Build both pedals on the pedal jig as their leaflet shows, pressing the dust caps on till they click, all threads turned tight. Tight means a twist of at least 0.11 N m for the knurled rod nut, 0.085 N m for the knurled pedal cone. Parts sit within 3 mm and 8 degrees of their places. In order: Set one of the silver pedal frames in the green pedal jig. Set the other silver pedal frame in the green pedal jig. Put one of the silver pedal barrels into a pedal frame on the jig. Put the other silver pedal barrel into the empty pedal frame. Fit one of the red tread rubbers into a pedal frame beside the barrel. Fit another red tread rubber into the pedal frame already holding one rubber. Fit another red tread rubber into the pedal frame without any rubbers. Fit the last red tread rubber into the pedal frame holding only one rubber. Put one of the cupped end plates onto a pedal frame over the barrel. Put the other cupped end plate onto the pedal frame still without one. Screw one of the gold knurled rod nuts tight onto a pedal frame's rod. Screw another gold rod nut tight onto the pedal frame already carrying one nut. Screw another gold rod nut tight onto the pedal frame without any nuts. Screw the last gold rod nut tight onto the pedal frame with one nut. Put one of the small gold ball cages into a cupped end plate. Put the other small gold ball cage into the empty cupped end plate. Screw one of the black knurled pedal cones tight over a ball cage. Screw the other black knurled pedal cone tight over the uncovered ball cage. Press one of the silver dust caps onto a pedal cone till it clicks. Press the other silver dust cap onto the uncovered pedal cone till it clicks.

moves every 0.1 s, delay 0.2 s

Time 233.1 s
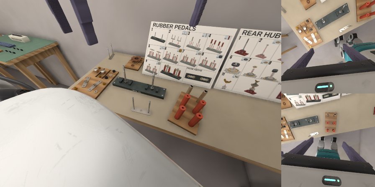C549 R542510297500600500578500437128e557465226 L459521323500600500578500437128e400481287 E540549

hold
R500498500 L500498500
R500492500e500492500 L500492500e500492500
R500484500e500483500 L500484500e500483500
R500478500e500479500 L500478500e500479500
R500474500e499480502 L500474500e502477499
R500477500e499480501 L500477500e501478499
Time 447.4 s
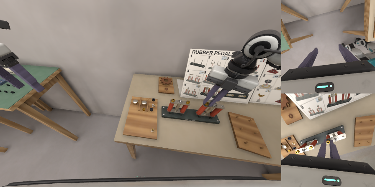C549 R583590319500600501575500434015e633529263 L387567319500600500598500481092e373507246 E499548

R500503500500554500500
R500503500500554500500
R500503500500553500500
R500503500500553501500e500497499
R500503500500554500500
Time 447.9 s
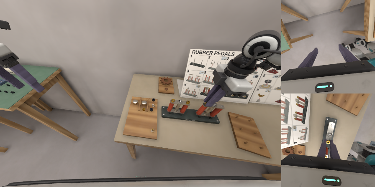C549 R583590319500600500481501402015e633528263 L387567319500600500598500481092e373507246 E499548

R500503500500554500500
R500503500500554500500
R501503500500554500500
R500503500500554500500
R500503500500554500500e500499500
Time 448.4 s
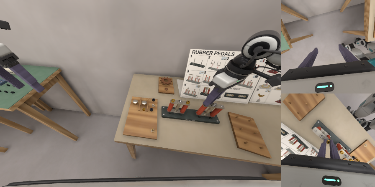C549 R583590319500600500403500476015e633528263 L387568319500600500598500481092e373507246 E499548

R500503500500554500500
R500503500500554500500
R501503500500554500500
R501503500500554500500e499498501
R501503500500554500500
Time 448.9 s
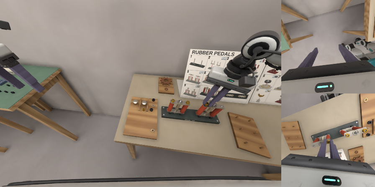C549 R583590319501600500423500564015e633528263 L387568319500600500598500481092e373507246 E499548

R501503500500554500500
R501503500500554500500
R501503500500550500500
R500503500500543500500e499498501
R501503500500531500500
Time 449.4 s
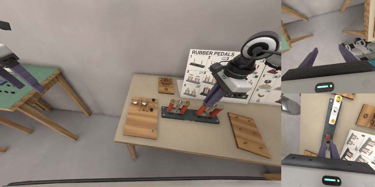C549 R583591319500600500515500599015e633528263 L387568319500600500598500481092e373507245 E499548

R501503500500514500500
hold
hold
R500501499499500500510
R500500499500500500508
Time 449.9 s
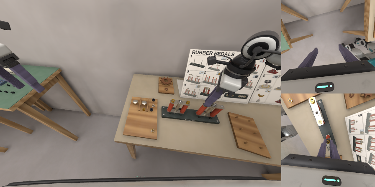C549 R583591319500600500558500582015e633527263 L387568319500600500598500481092e373507246 E499548

hold
R501499500500497500500
R501500500499484500500
R500500500500469500500
R499500500500456500500
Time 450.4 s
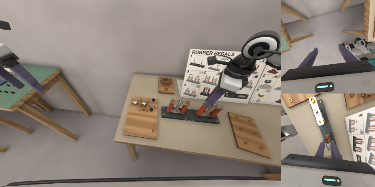C549 R583590318500600500556500583023e633527263 L387568319500600500598500481092e373507245 E499548

R500500500500449500500
R500500501500447500500e499498501
R500500501500447500500
R500500500500447500500
R500500500500446500500
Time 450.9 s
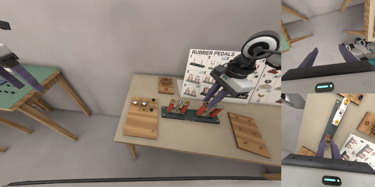C549 R583590318500600500477500597023e633527263 L387568319500600500598500481092e373507245 E499548

R500500500500446500500
R500501500500446500500e501498498
R500500500500446500500
R500500500500447500500
R500500500500447500500
